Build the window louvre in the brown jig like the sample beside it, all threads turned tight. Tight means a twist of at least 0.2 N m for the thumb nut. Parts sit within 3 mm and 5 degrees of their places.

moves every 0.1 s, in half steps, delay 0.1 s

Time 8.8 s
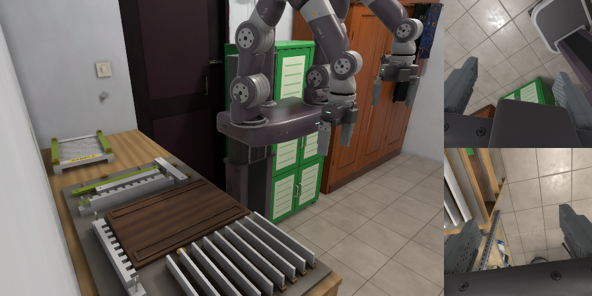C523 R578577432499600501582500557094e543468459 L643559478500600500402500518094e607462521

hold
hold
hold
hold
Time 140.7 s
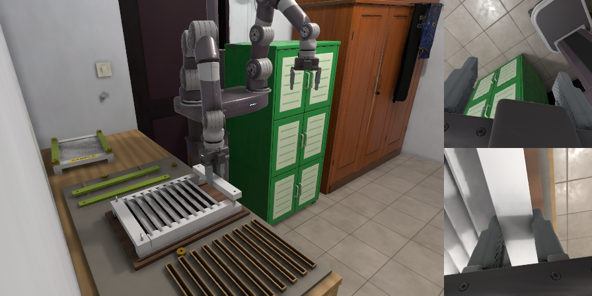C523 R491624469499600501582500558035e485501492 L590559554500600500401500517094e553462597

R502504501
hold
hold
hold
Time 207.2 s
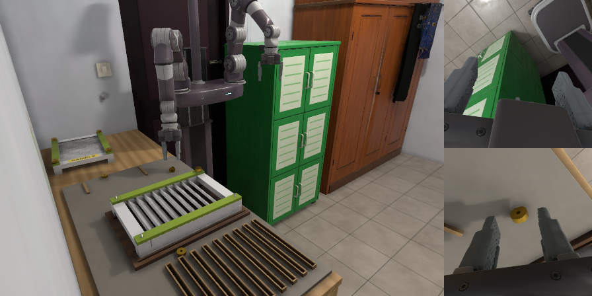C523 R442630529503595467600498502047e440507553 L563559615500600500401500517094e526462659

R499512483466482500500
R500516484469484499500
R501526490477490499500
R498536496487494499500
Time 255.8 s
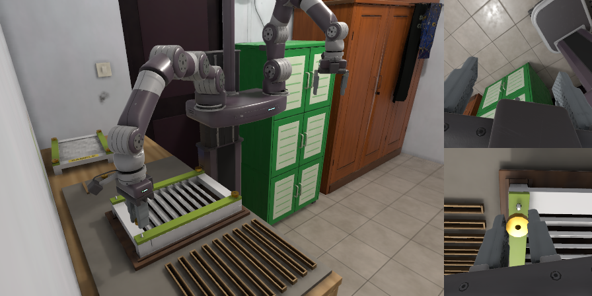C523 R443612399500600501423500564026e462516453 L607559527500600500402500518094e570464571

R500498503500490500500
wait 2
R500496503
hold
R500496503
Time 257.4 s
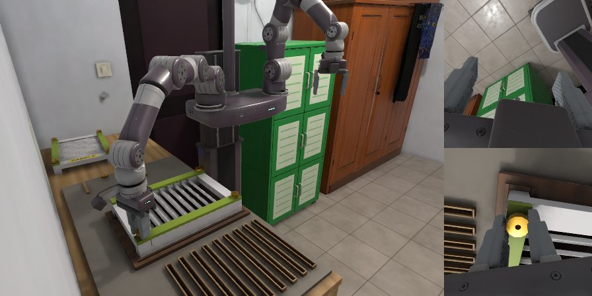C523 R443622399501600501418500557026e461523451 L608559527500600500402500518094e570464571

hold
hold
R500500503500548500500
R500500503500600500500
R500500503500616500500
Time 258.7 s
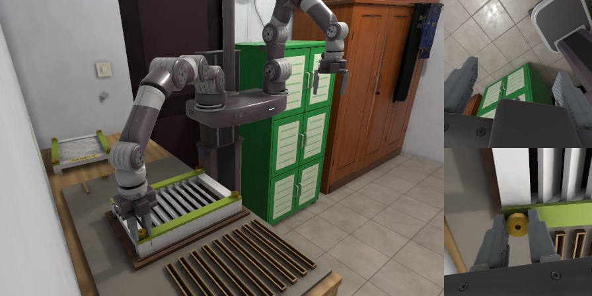C523 R443622399501600501588499547026e461524451 L607559527500600500402500518094e570464571

R500500503500620500500
R500500503500618500500
R500500503500618500500
R500500503500618500500
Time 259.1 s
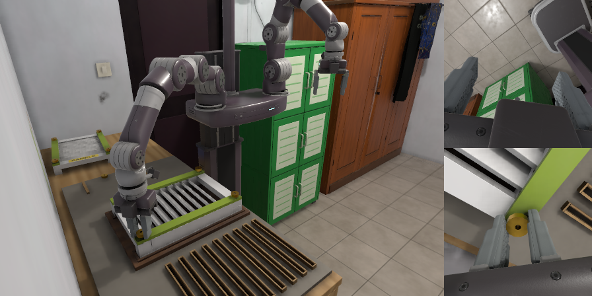C523 R443622399501600501592500460026e461524451 L607559527500600500402500518094e570464571

R500500503500618500500
R500500503500618500500
R500500503500620500500
R500500503500618500500
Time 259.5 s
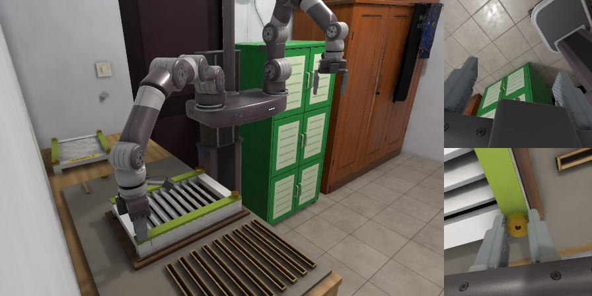C523 R443622399501600501525501403026e461525451 L607559527500600500402500518094e570464571

R500500503500618500500
R500500503500620500500
R500500503500618500500
R500500503500618500500
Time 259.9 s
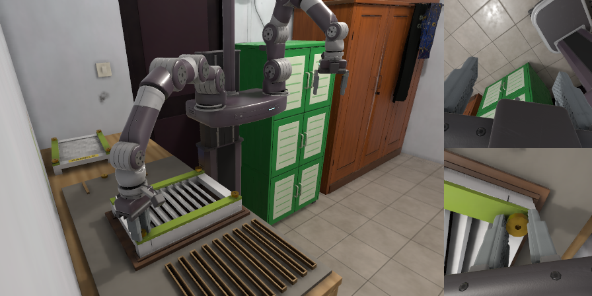C523 R443622399501600501440501420026e461525451 L607559527500600500402500518094e570464571

R500500503500618500500
R500500503500620500500
R500500503500612500500
R500500503500568500500
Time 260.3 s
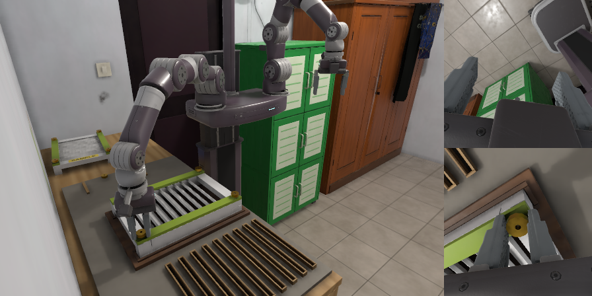C523 R443622399501600501401501486026e461525451 L607559527500600500402500518094e570464571

R500500503500524500500
hold
hold
R500500503500500500510
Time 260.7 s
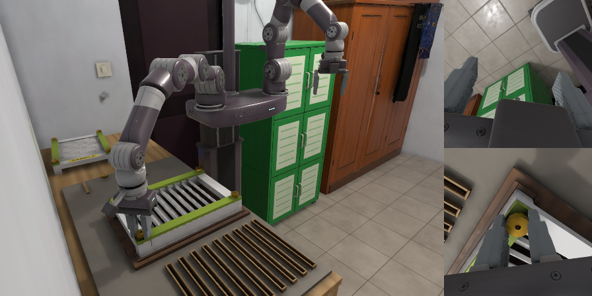C523 R443622399501600501401500517026e461525451 L607559527500600500402500518094e570464571

R500500503500500500508
hold
hold
R500496503500492500500
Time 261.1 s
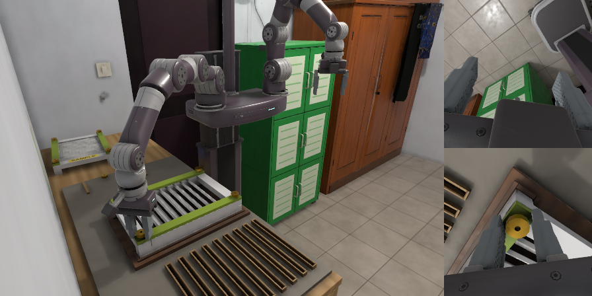C523 R443623399501600501401500517034e461525451 L607559527500600500402500518094e570464571

R500496503500450500500
R500498503498406499500
R500498503498386499500
R500496503500384500500
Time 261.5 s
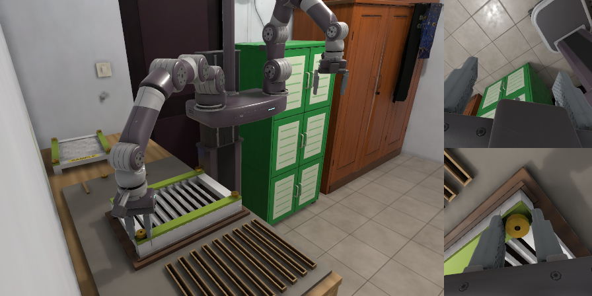C523 R443623399501600501405501469034e461525451 L607559527500600500402500518094e570464571

R500496503499382502500
R502496501500382500500
R502496501500382500500
R500498503500384500500
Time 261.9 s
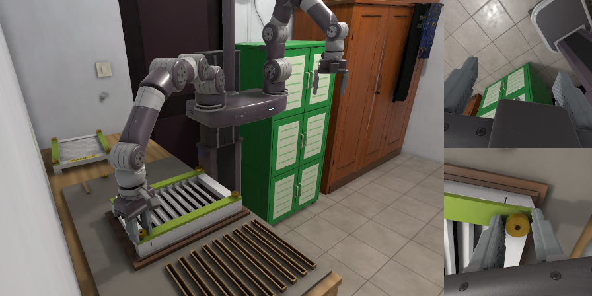C523 R443622399501600501466501406034e461525451 L607559527500600500402500518094e570464571

R500498503500384500500
R500496503498384499500
R500496503498382499500
R502498504500382500500
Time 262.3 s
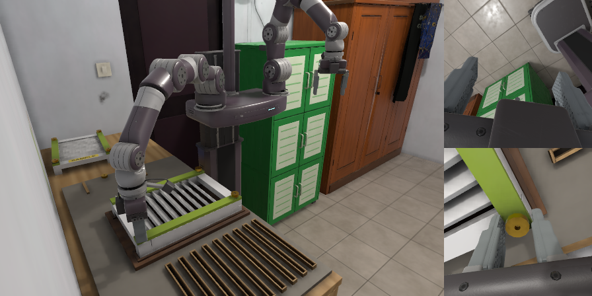C523 R443622399501600500552500415034e461525452 L607559527500600500402500518094e570464571

R502498504500382500500
R500496503500382500500
R500496503499384502500
R500498503499384502500
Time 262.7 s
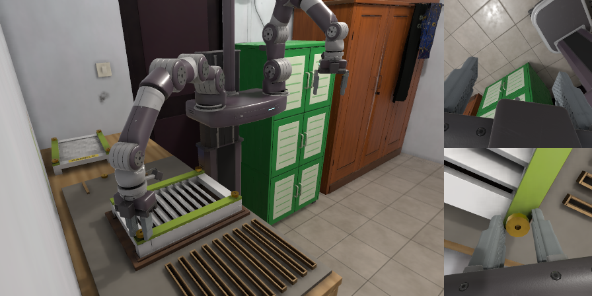C523 R443622399501600501599499488034e461525452 L607559527500600500402500518094e570464571

R500498503500382500500
R500496503500382500500
R500496503500384500500
R500498503500384500500
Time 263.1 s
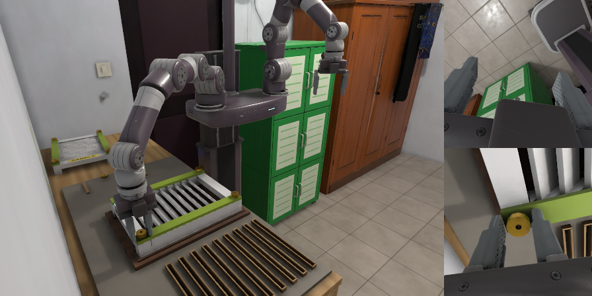C523 R443622399501600501571499570034e461525452 L607559527500600500402500518094e570464571

R500498503499382502500e498494496 Le500502500
R500496503499382502500
R500496503500382500500
R500496503500382500500
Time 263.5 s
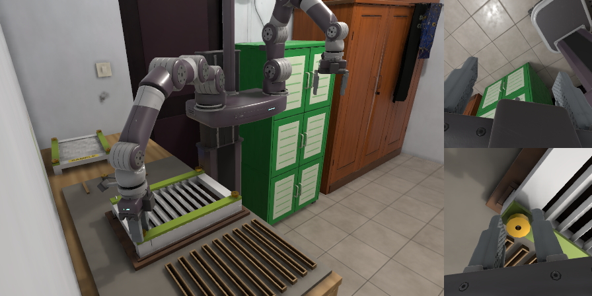C523 R443622399500600501489499599034e461524451 L607559527500600500402500518094e570464571

R500498503498384499500
R502496501498392499466
R500496503500432500500
hold
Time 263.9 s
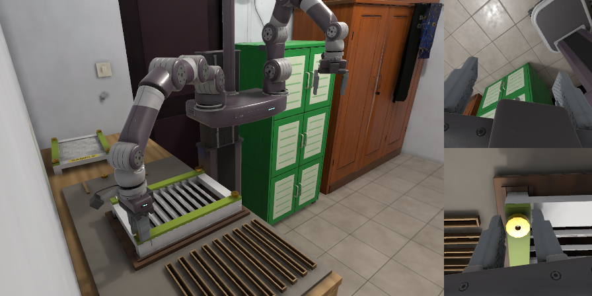C523 R443622399501600501420500560025e461524451 L607559527500600500402500518094e570464571

hold
R502498504499508502500
R502498504500550500500
R502498504500594500500
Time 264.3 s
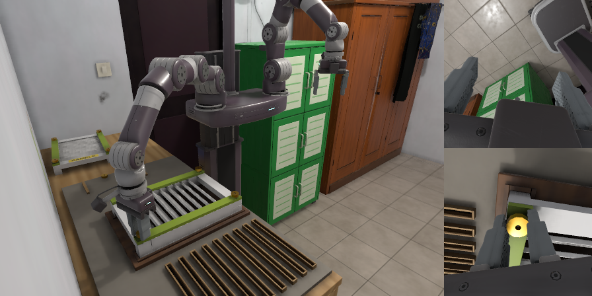C523 R443622399500600500422500562025e461524451 L607559527500600500402500518094e570464571

R502498504500614500500
R502498504500618500500
R502498504500618500500
R502498501500618500500
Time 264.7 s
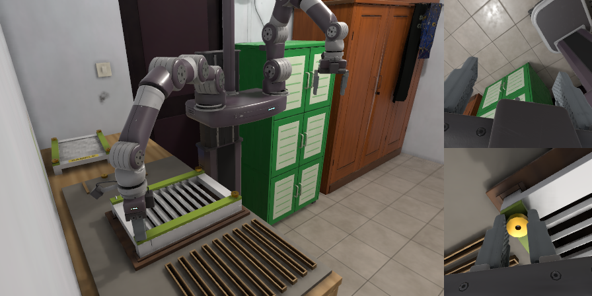C523 R443622399500600501497499600025e461524451 L607559527500600500402500518094e570464571

R502498501500616500500
R502498501500616500500
R502498501500618500500
R502498501500618500500
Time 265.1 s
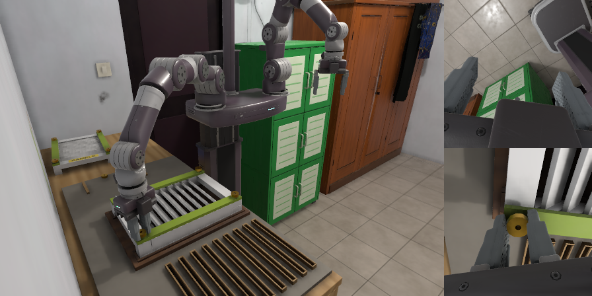C523 R443622399500600501568499573025e461524451 L607559527500600500402500518094e570464571

R502498501498616499500
R500498500498616499500
R500498500500618500500
R500498500500618500500
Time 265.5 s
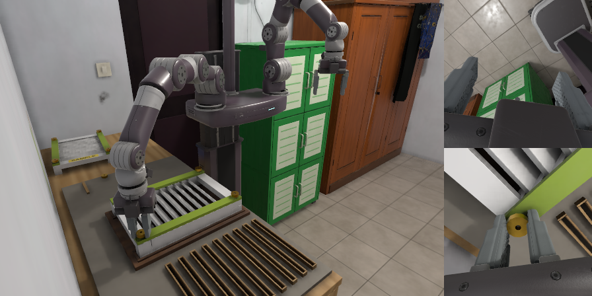C523 R443622399501600501598499481025e461525451 L607559527500600500402500518094e570464571

R500498500500618500500
R499498502500618500500
R499498502500618500500
R499498502499618502500
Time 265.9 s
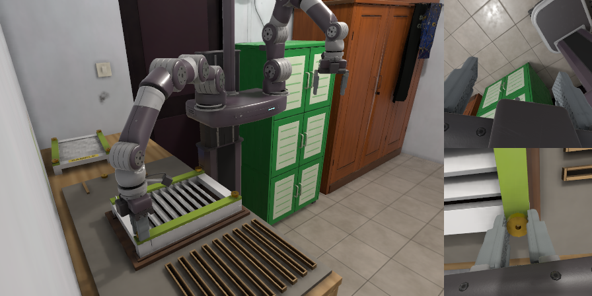C523 R443622399501600501546501411024e461525451 L607559527500600500402500518094e570464571

R499498502499616502500
R499498502500616500500
R499498502500618500500
R499498502500618500500
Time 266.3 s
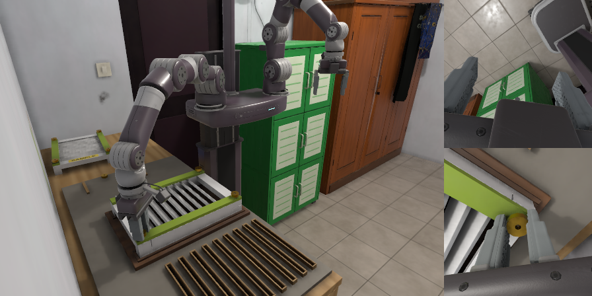C523 R443622399501600501470501405024e461525451 L608559527500600500402500518094e570464571

R500498503500618500500
R500498503500616500500
R500498503500616500500
R500498503500610500500
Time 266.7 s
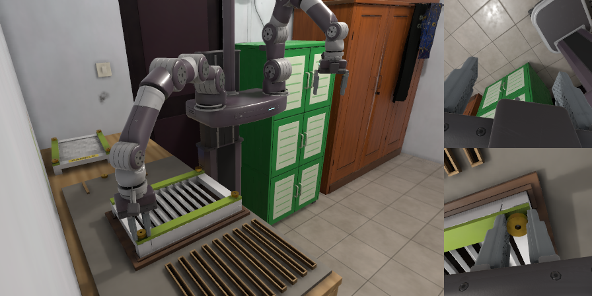C523 R443622399501600500403501475024e461525451 L607559527500600500402500518094e570464571

R500498503500568500500
hold
hold
R500498503500500500500
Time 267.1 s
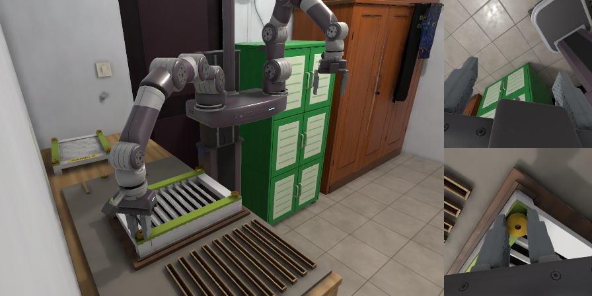C523 R443622399501600500401501516024e461525451 L607559527500600500402500518094e570464571

hold
R500498503500500500510
hold
hold
hold
